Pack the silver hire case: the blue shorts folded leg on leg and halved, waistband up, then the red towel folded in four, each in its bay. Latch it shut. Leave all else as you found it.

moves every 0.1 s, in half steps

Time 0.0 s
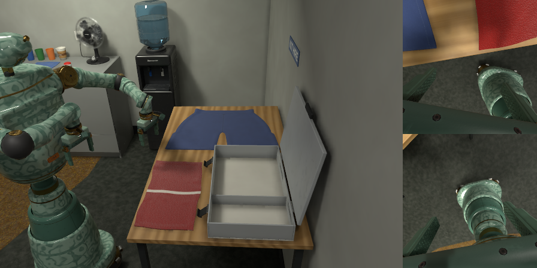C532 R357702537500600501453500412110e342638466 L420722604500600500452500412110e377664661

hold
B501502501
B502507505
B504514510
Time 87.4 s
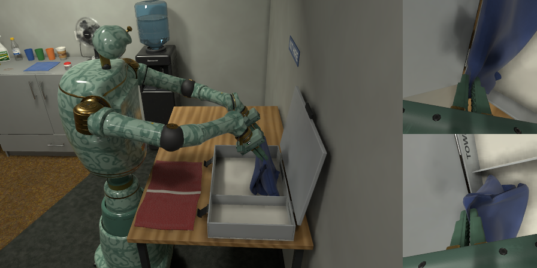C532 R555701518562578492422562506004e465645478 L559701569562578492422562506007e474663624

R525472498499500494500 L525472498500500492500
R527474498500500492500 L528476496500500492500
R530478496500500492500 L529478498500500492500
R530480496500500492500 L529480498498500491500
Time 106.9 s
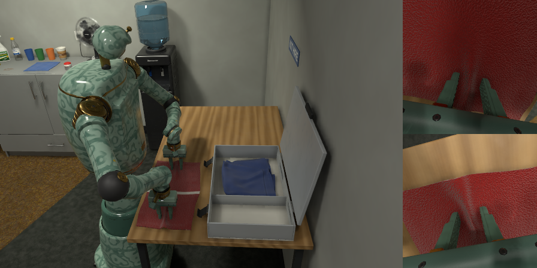C532 R448752492500600500400500507035e424659434 L455751577500600499400500508036e447693648

hold
L500504500500500500500
hold
hold
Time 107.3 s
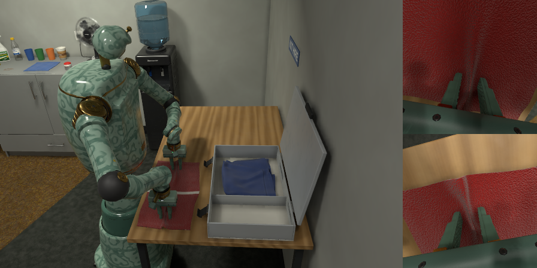C532 R448752492500600500400500507028e424659434 L455752577500600500400500508028e447693647

hold
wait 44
R500504500500500500492 L502504500500498500492
hold
hold
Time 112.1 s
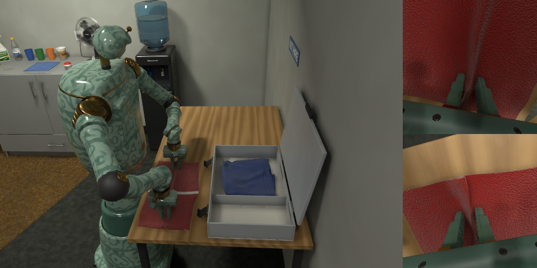C532 R448752492500600500400500507020e424659434 L455751577500600500400500507021e447693647

hold
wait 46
R500504500500500500492 L500502502500500498491
hold
L502504500
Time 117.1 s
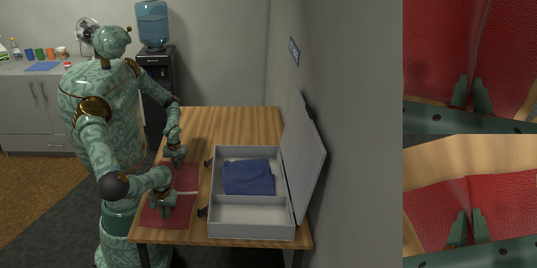C532 R448752492500600500400500507013e424659434 L454751577500600500400500507012e447693648

hold
hold
hold
R500504500500500500494 L500504500500500500494
R500504500500500500494 L500504500500500500494
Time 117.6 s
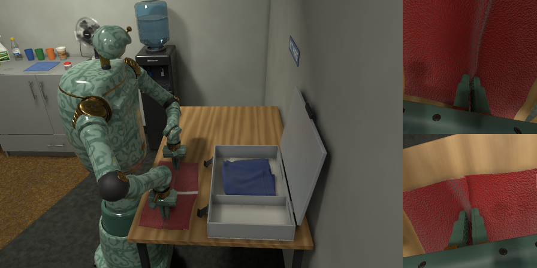C532 R448752492500600500400500508006e424659434 L455752577500600500400500507005e447693648

hold
hold
hold
L500504500500500500490
hold
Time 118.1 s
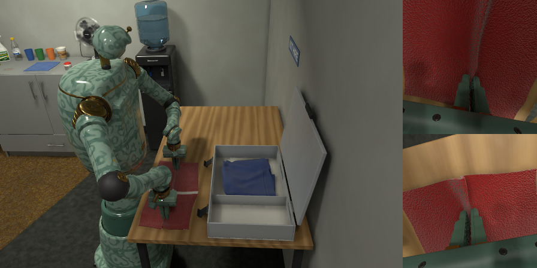C532 R448752492500600500400500508006e424659434 L455752577500600500400500508004e447693648

hold
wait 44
R500492498502500502500 L500490502502500502500
R500478498501500504500 L500478502501500504500
R500468500501500504500 L500468502501500504500
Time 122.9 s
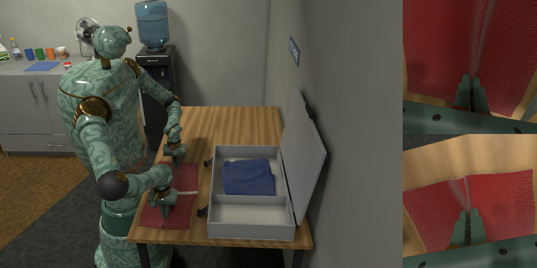C532 R448750491499600500400499508006e423658434 L455749577499600500400499508004e448692648

R496462501499500506500 L500464502501500504500
R496460499499500506500 L500460502501500506500
R498458500501500506500e503472495 L498458502500500508500
R496456499500500508500 L498456502501500506500
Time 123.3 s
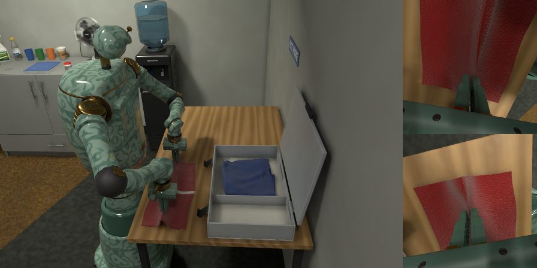C532 R448740491494600501400494508005e423653432 L454740577494600500400494508004e452688648

R496454499500500508500 L495456503503500507500
R494454501500500508500 L493456503502500509500
R494454501502500509500 L491454502502500511500
R487452501501500513500 L487454501501500513500
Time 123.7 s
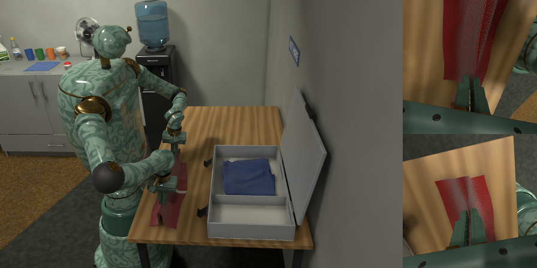C532 R446730491488599501401488508005e423648431 L453730577489599500401489508004e458682648

R481454502501500515500 L483456502503500513500
R477460501501500513500 L477462503503500513500
R475468501499500512500 L472468504501500515500
R471476502500498510500 L470478504501500513500
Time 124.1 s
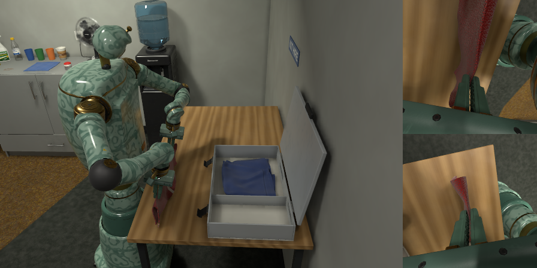C532 R442722492480598501402480507005e421645430 L448722577480598501402479507004e462677648

R469484503500500510500 L469484503502500511500e502498498
R469492503500500508500 L469490503500500508500
R471496502501500506500 L470494504501500506500
R479498501 L481498504
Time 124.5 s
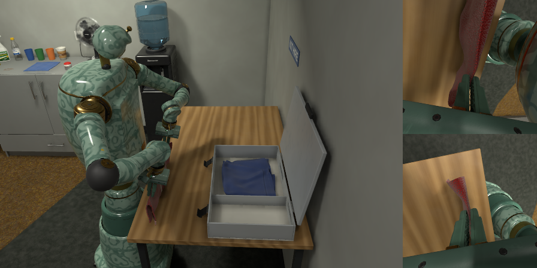C532 R435720492475597502403475507005e420644429 L442720578475597502403475507004e462677648

R492498500500500502500
hold
L500500500
hold
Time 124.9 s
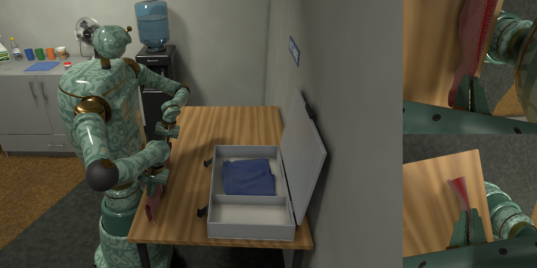C532 R435720492474597502404474507005e419644429 L442721578475597502404475507004e462677647

hold
hold
hold
hold
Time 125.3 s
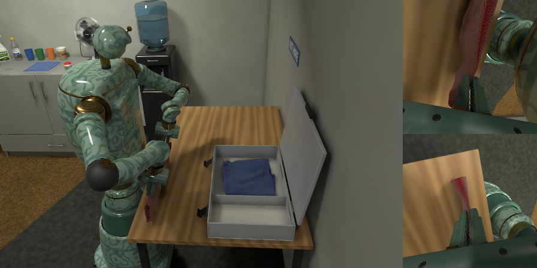C532 R435720492474597502404474507005e419644429 L442721578475597502404475507004e462677647

hold
hold
hold
hold
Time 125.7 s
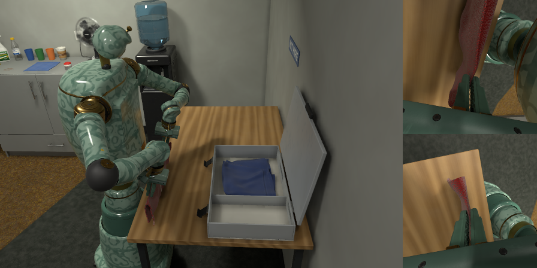C532 R435720492474597502404474507005e419644429 L442721578475597502404475507004e462677647

hold
hold
hold
hold
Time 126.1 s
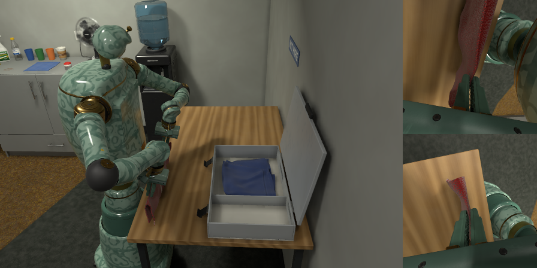C532 R435720492474597502404474507005e419644429 L442721578475597502404475507004e462677647

hold
hold
hold
hold
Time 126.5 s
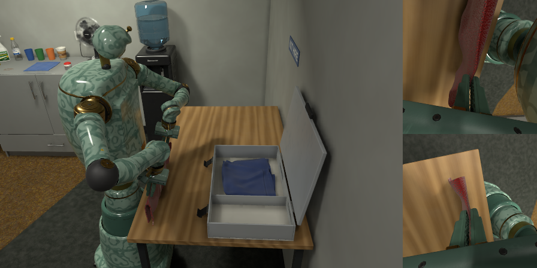C532 R435720492474597502404474507005e419644429 L442721578475597502404475507004e462677647

hold
hold
hold
hold
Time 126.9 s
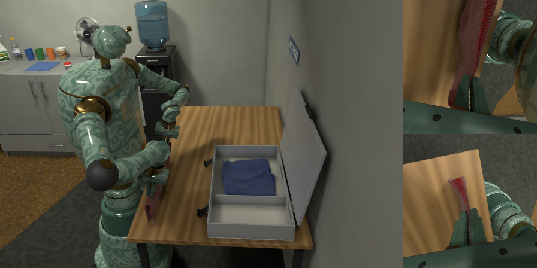C532 R435720492474597502404474507005e419644429 L442721578475597502404475507004e462677647

hold
R500510500 L500508500
R502520498 L502520500
R506524499 L506524501
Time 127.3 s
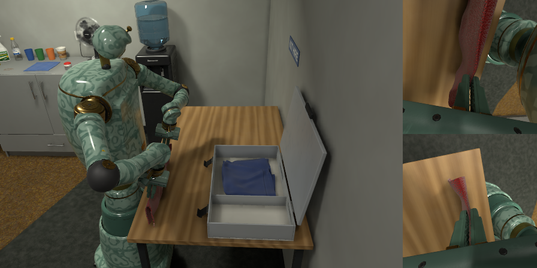C532 R435723492474597502404474507005e420645429 L442723578475597502404474507004e461678647

R510522500 L510522500
R515520499500500502500 L515520499500500502500
R519518498 L518518500
R527514498502500502500 L527516500501500504500
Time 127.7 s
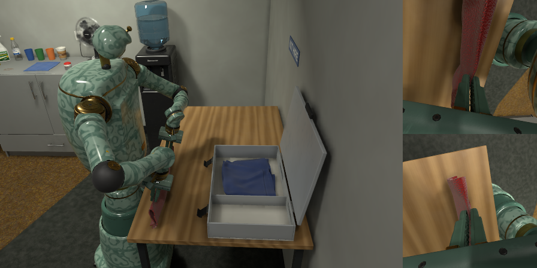C532 R439728492473596502404473507005e423647431 L446728578474596502404474507004e459680648

R531512497501500504500 L531514497501500504500
R534514495499500504500 L531514497501500504500e497508493
R531518497499500504500 L531518499501500504500
R529522498501500504500 L529522498501500506500
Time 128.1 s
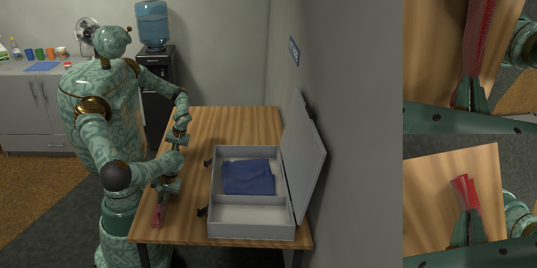C532 R446731491470595502405470507005e427649433 L453731577470595502405470507004e459682647

R529524498501500504500 L529524498501500504500
R530526496501500504500 L527526498501500504500
R528526496499500504500 L527528498501500504500
R525528498499500504500 L525528498501500504500
